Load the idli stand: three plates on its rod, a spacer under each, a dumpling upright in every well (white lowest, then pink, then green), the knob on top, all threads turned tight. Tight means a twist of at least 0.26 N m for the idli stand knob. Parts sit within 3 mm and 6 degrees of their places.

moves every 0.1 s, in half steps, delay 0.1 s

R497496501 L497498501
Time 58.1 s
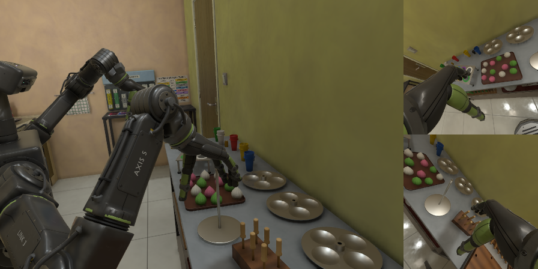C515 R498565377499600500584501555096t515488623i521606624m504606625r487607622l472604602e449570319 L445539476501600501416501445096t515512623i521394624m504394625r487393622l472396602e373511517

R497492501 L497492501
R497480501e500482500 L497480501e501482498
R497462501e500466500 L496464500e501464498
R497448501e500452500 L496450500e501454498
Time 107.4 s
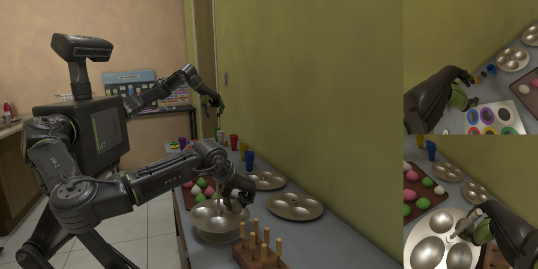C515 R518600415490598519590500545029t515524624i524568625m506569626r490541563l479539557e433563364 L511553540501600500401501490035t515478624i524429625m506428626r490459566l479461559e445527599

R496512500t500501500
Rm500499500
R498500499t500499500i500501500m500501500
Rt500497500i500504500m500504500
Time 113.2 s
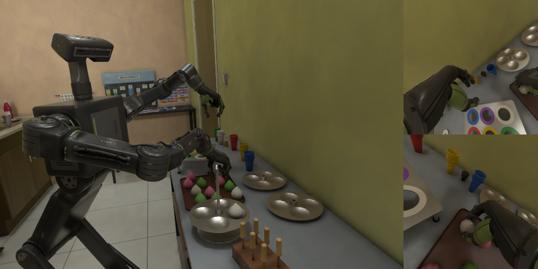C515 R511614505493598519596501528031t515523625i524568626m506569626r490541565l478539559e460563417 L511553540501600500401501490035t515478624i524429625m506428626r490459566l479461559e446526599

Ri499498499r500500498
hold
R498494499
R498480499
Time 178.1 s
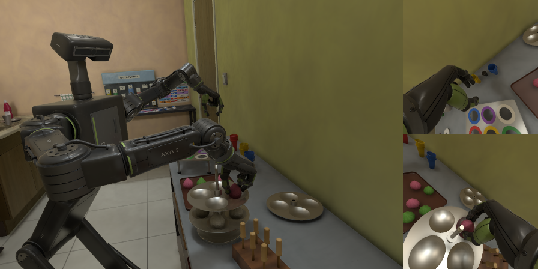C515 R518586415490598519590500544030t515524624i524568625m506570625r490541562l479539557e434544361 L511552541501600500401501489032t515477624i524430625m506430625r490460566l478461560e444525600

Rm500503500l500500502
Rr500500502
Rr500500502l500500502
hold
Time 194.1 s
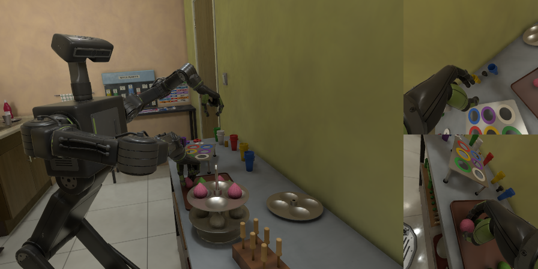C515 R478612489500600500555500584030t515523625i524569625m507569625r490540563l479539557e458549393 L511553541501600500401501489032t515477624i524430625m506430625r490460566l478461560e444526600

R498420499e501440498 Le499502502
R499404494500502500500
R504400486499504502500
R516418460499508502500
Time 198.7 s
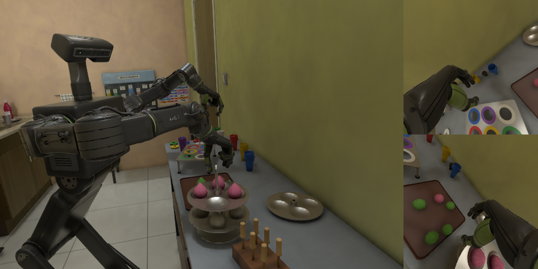C515 R509584454499600500584501554050t515514624i524579625m507580625r490540566l478539560e446531374 L511553541501600500401501489032t515477624i524430625m506430625r490460566l478461560e444526600

R505532600501510498500e551508584
R505532600500510500500
R505530600501508498500
R505536593501508498500
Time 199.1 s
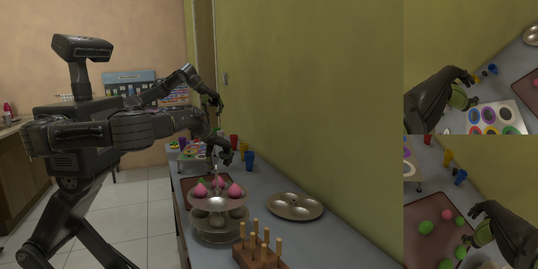C515 R511591476499600500588501548050t515514624i524579625m507580625r490540566l478539560e457533392 L511552541501600500401501489032t515477624i524430625m506430625r490460566l478461560e444526600

R505544579
R502542546500504500500e513520551
R499534516
R497518501
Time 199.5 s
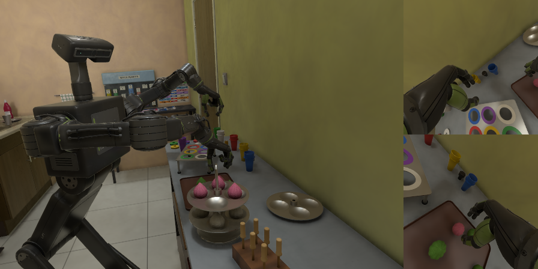C515 R512601490499600500590501545050t515514624i524579625m507580625r490540566l478539560e462539407 L511553541501600500401501489032t515477624i524430625m506430625r490460566l478461560e444526600

R497506498501500498500
hold
hold
R497510498
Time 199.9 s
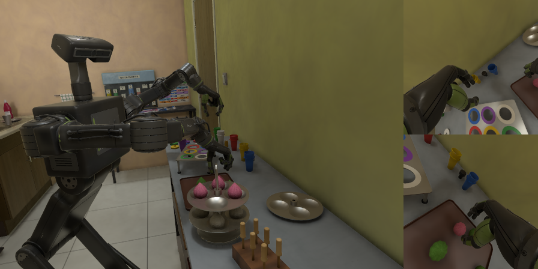C515 R512602490500600500590500544050t515514624i524579625m507580625r490540566l478539560e462540408 L511552541502600500401502489032t515477624i524430625m506430625r490460566l478461560e444526599

R497524498
R497538498
R497542498
R497536498
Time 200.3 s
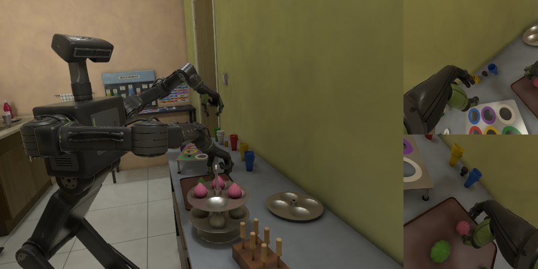C515 R512609490499600500590500545050t515514624i524579625m507580625r490540566l478539560e462543408 L511552541501600500401501489032t515477624i524430625m506430625r490460566l478461560e444526600

R498524499
R498512499
hold
hold
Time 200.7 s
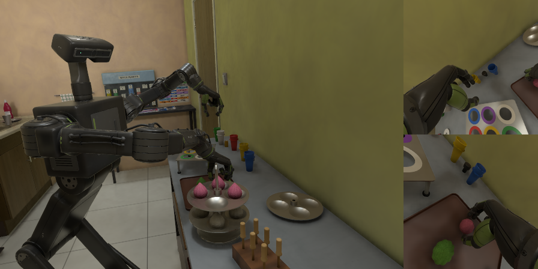C515 R512614490500600500590500545050t515514624i524579625m507580625r490540566l478539560e462547409 L511553541501600500401501489032t515477624i524430625m506430625r490460566l478461560e444526600

Rt500506500i500495500m500495500
hold
Ri500495500m500495500
Rt500504500i500495500m500495500
Rt500503500i500496500m500495500
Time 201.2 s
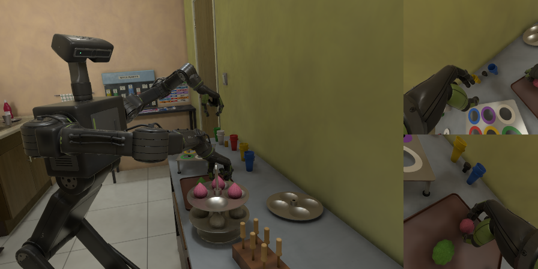C515 R512614490500600500590500545040t515519624i524575625m507575625r490540566l478539560e462547409 L511553541501600500401501489032t515477624i524430625m506430625r490460566l478461560e444526600

Rt500503500i500496500m500495500
Rt500504500i500496500m500495500
Rt500499500i500496500m500499500
Ri500495500
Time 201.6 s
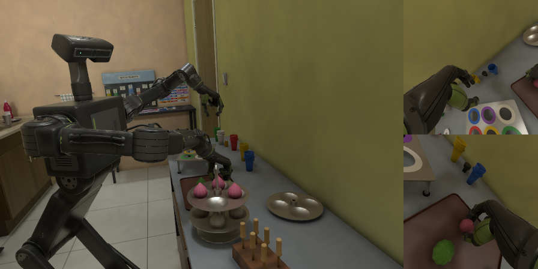C515 R512614490500600500590500545032t515522624i524570625m507570626r490540566l478539560e462547409 L511552541501600500401501489032t515477624i524430625m506430625r490460566l478461560e444526600

Rt500504499i499500500m500498499r500500499l501500499
Rr500500498l501500498
Rr500500497
Ri500499500l500500498
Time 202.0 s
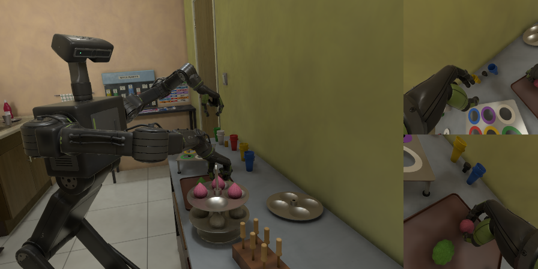C515 R512614490500600500590500545032t515522624i524569625m507569625r490540565l479539559e462547409 L511553541501600500401501489032t515477624i524430625m506430625r490460566l478461560e444526600

hold
hold
R498480499
R498460499
R497432498e502456497
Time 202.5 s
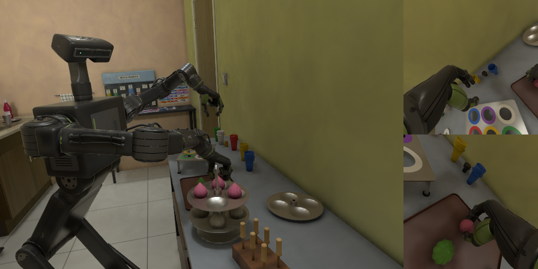C515 R512613490500600500590500545031t515523624i524569626m507569625r490540563l479539557e462547409 L511553541501600500401501489032t515477624i524430625m506430625r490460566l478461560e444526600

R500414493
R511418467
R523436437
R532452411
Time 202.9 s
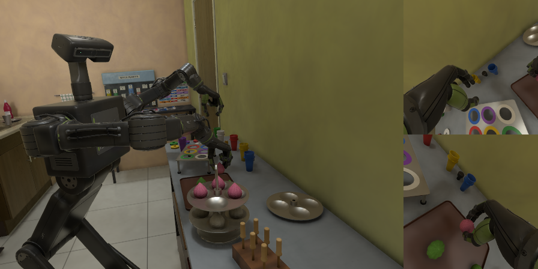C515 R513597488500600500590500545031t515523624i524569626m507569625r490540563l479539557e462537405 L511552541502600500401502489032t515477624i524430625m506430625r490460566l478461560e444526600

R536466402500498500500
R538470401e479488447
R538472401e481488455
R538470401
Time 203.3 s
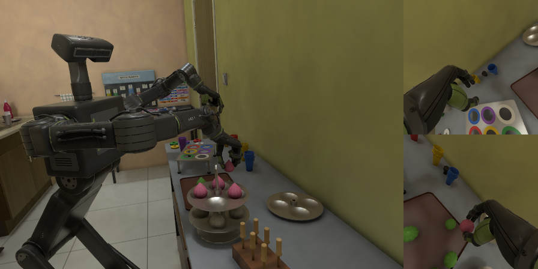C515 R521589468500600500589500545030t515523624i524569626m507569625r490540563l479539557e457534392 L511552541501600500401501489032t515477624i524430625m506430625r490460566l478461560e444526600

R537472403
R538472401
R537472400
R534474401
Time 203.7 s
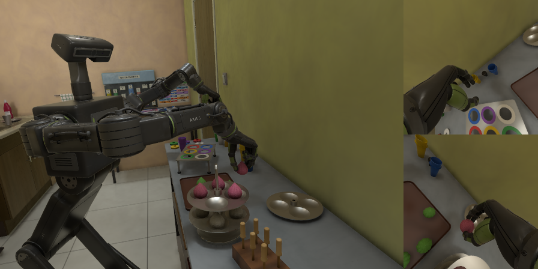C515 R530583447500600500589500545030t515523624i524569626m507569625r490540563l479539557e453534383 L511553541501600500401501489032t515477624i524430625m506430625r490460566l478461560e444526600

R529476398e485496479
R519480394
R509484392498500499500
R497490392t500502500m499498499
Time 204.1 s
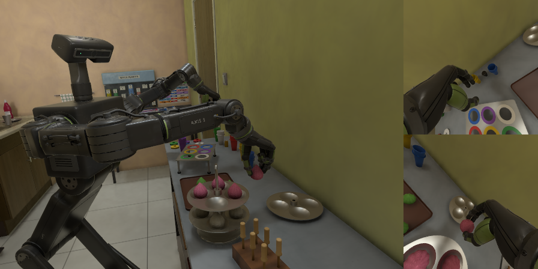C515 R537579425500600500589500545030t515523624i524569626m507569625r490540563l479539557e449534377 L511553541501600500401501489032t515477624i524430625m506430625r490460566l478461560e444526600

R484496393
R458498410m500498500
R429498436e436496436
R406498476m500498500
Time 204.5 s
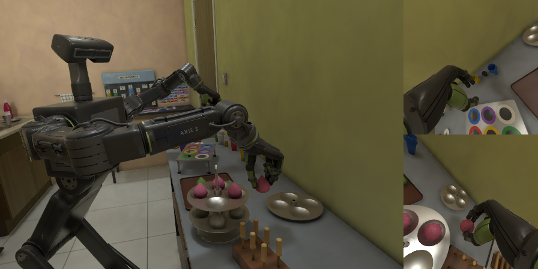C515 R534578403500600500589500545030t515523624i524569626m506568625r490540563l479539557e441536368 L511553541501600500401501489032t515477624i524430625m506430625r490460566l478461560e444526600

R396496508t500503500i500499500
R396500522
R407502524
R436510519i500498499m500497499
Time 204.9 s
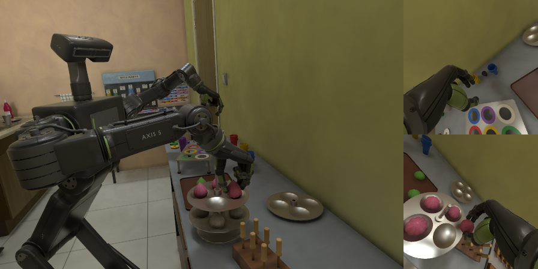C515 R513578402501600500589500545029t515524624i524568626m506568625r490540563l479539557e425536355 L510552541502600500401502489032t515477624i524430625m506430625r490460566l478461560e444526600

R466518509
R486516503
hold
hold
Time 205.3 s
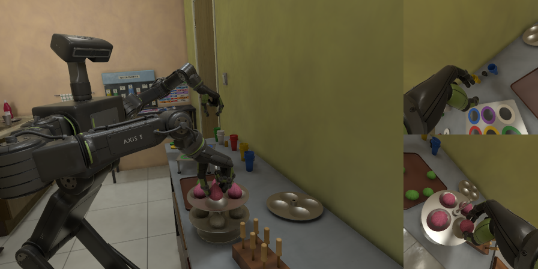C515 R504581404500600500589500545029t515523625i524567625m506567625r490540563l479539557e419537352 L511552541501600500401501489032t515477624i524430625m506430625r490460566l478461560e444526600

hold
R499506502
R501514503
R499518502
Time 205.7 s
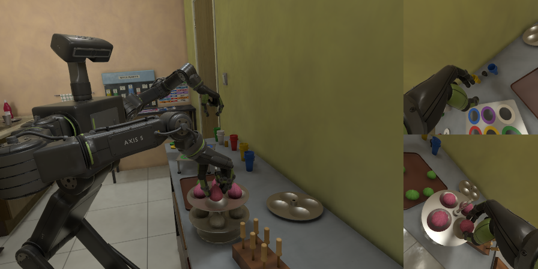C515 R504582405500600500589500545028t515524625i524567625m506567625r490540563l479539557e419537352 L511552541502600500401502489032t515477624i524430625m506430625r490460566l478461560e444526600

R500516500
R498514499
R497512501m500499500e502500501
Rt500501500i500499500e500496500
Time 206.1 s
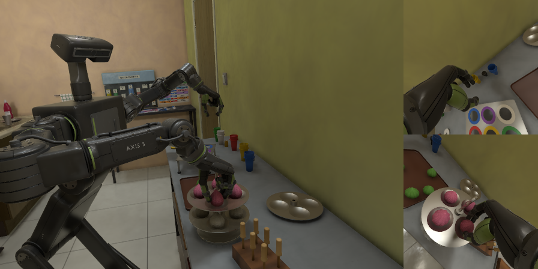C515 R504586405500600500589500545028t515524625i524567625m506567625r490540563l479539557e420539352 L511552541501600500401501489032t515477624i524430625m506430625r490460566l478461560e444526600

R498500499t500499500i500501500m500501500
Rt500497500i500504500m500503500
Rt500495500i500506500m500506500
Rt500495500i500506500m500507500r500500501l500500501
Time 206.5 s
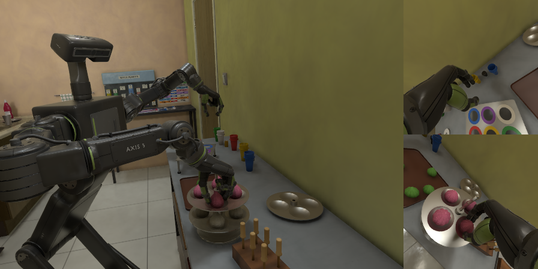C515 R504587405500600500589500545033t515522625i524570625m506569625r490540563l479539557e419538352 L511552541502600500401502489032t515477624i524430625m506430625r490460566l478461560e444526600

Ri500504500r500500502l500500502
Rm500503500
Ri500501500r500500502
Rl500500501
Ri500501500
hold
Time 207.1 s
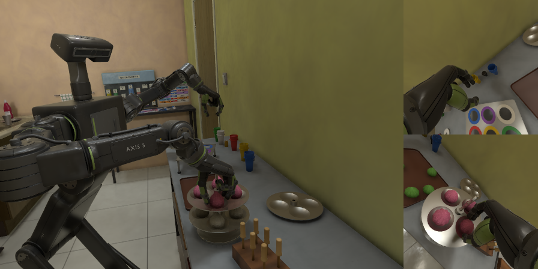C515 R504586405500600500589500545043t515517625i524575625m506576625r490540566l478539559e419538352 L511552541501600500401501489032t515477624i524430625m506430625r490460566l478461560e444526600

hold
R497482501 L501504513502502501500t500501500i500499500m500499500
R497464498500502500500 L507512530502506501500
R489446491500508500500 L513522555503510499500
R478438482500516500500 L517530574503514499500
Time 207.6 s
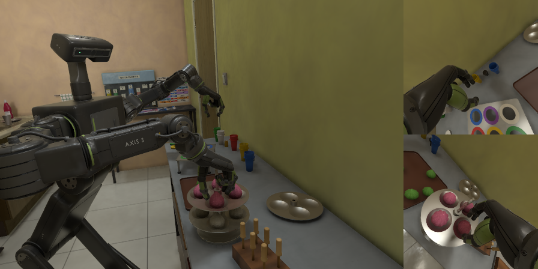C515 R504582404500600500590500544043t515517625i524576625m506576625r490540566l478539559e419537352 L512554545501600501400501492033t515477624i524429625m506429625r490460566l478461560e442528601

R465444469500524500500 L520536585503516499500
R458462457500532500500 L522538589506518499500
R454472452502536501500 L522538589506518499500
R455472451502538501500 L524538590506518499500
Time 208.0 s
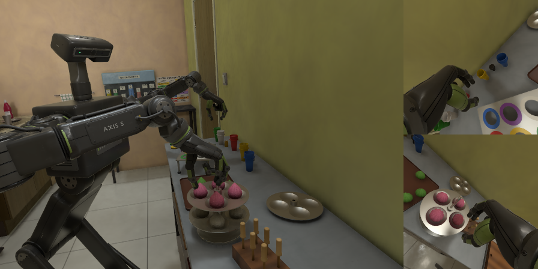C515 R497572397500600500597500525043t515517625i524576625m506576625r490540566l478539559e412534349 L517563564501600504400501504033t515477624i524429625m506429625r490460566l478461560e434538605

R455470451500538500500 L524538590506518499500
R454472452500536500500 L524538590506518499500e482522503
R453472454500536500500e456490491 L522538592506518499500e489520503
R454472452499536502500 L522538592507518497500
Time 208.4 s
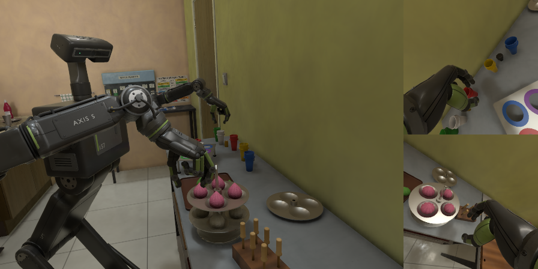C515 R488566387500600501600500498043t515517625i524576625m506576625r490540566l478539559e401533346 L522572584501600507402500518033t515477624i524429625m506429625r490460566l478461560e429544607

R456470453499536502500 L524536590505518496500
R456474453500536500500 L524540590506516499500
R454470452500536500500 L524538590507518497500
R454472452500536500500 L522540589507518497500
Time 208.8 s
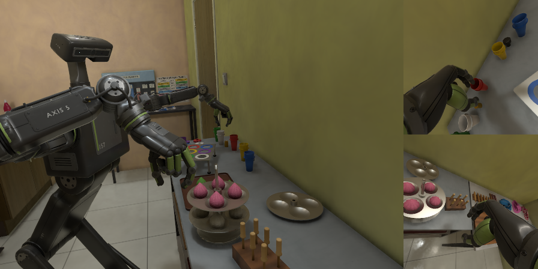C515 R478560377500600501596500471043t515517625i524576625m506576625r490540566l478539559e393532344 L528581604503599510405500530033t515477624i524429625m506429625r490460566l478461560e429544606

R458474455500534500500 L521546584506516499500
R462476459499530502500 L518556573504516498500
R471482470501524503500 L512570545504510498500e535494489
R481488481502516501500 L504576519504504498500e520510494
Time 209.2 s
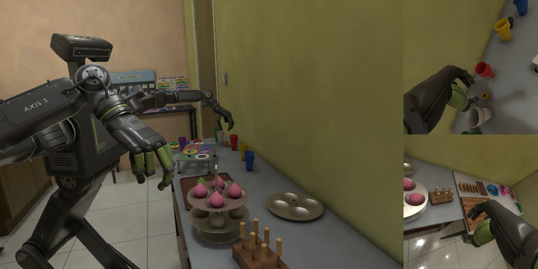C515 R470554368500600500586500449043t515517625i524576625m506576625r490540566l478539559e386532344 L532593621505599512409500542033t515477624i524429625m506429625r490460566l478461560e437539604

R489492488 L499562502e509512496
L499538497e506506499
L497518498
hold
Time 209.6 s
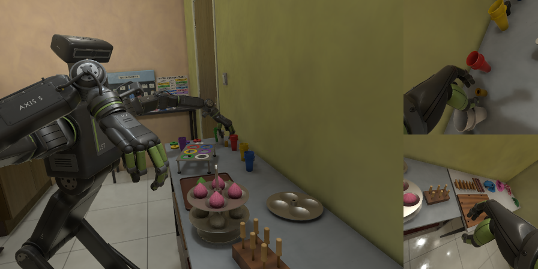C515 R468553366500600501583501444043t515517625i524576625m506576625r490540566l478539559e385533344 L533605622506599513410499543033t515477624i524429625m506429625r490460566l478461560e441540603

hold
R498500499
L498498499
hold
hold
R499500497
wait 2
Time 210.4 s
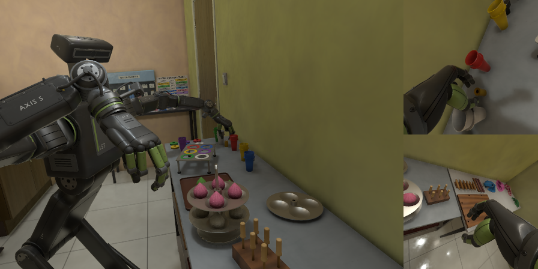C515 R469554366500600501583501445043t515517625i524576625m506576625r490540566l478539559e385533344 L532605622506599513410500543033t515477624i524429625m506429625r490460566l478461560e441541603

hold
L498504499
L498514499
L498524499
L498528499498500499500
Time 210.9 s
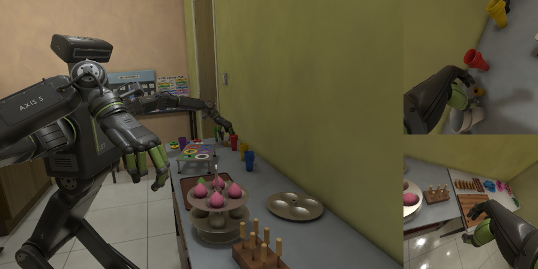C515 R469554366500600501583501445043t515517625i524576625m506576625r490540566l478539559e385533344 L532608622506599513410500543033t515477624i524429625m506429625r490460566l478461560e442541602

L498524499
L498516499
L498506499
hold
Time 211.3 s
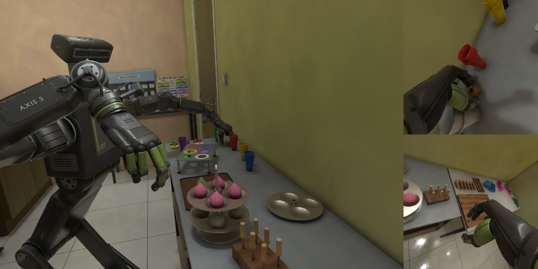C515 R469554366500600501583501445043t515517625i524576625m506576625r490540566l478539559e385533344 L533613622506599512410500543033t515477624i524429625m506429625r490460566l478461560e443542602

hold
Lt500495500i500504500m500505500
hold
Lt500495500i500504500m500505500
Lt500496500i500504500m500505500
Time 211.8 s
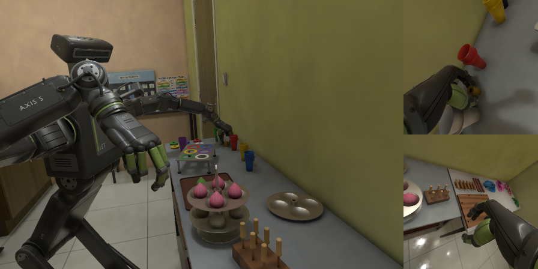C515 R469554366500600501583501445043t515517625i524576625m506576625r490540566l478539559e385533344 L533613622506599512410500543025t515473624i524432625m506433625r490460566l478461560e443542601

Lt500496500i500504500m500505500
Lt500496500i500504500m500505500
Lt500496500i500504500m500505500
Lt500501500i500502500m501500500
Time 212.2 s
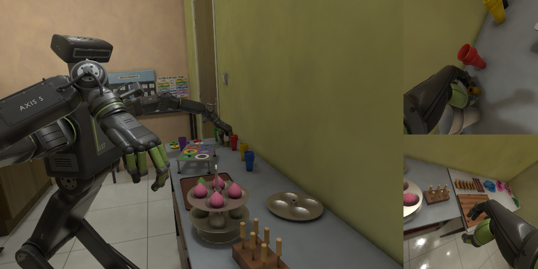C515 R469554366500600501583501445043t515517625i524576625m506576625r490540566l478539559e385533344 L533613622506599512410500543017t515470625i524436625m506438626r490460566l478461560e443542601

Lt500496499m500502499r500500499
Lt501491497i499502499m500504498r500500497l501499498
Lt501487496i499504498m500506497
Lr500500497l501499497
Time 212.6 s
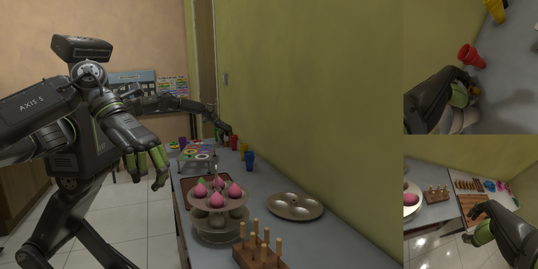C515 R469554366500600501583501445043t515517625i524576625m506576625r490540566l478539559e385533344 L533613622506599512410500543016t516469624i524437625m506439626r490460564l479461558e443542601

Li499506498r500500497
Li499506499r500500497l500500498
Lr500500497l500500498
hold
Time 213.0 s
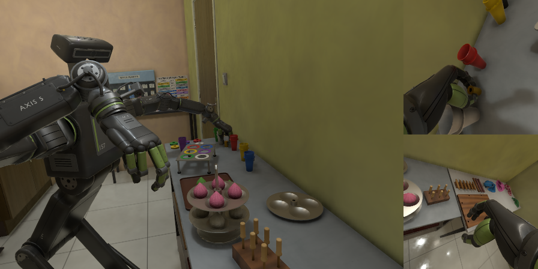C515 R469554366500600501583501445043t515517625i524576625m506576625r490540566l478539559e385533344 L533613622506599512410500543015t516468624i524437625m507439625r490460561l479460556e443542601

Lr500499497l500499498
L498496499
Lr500499498l500499498
hold
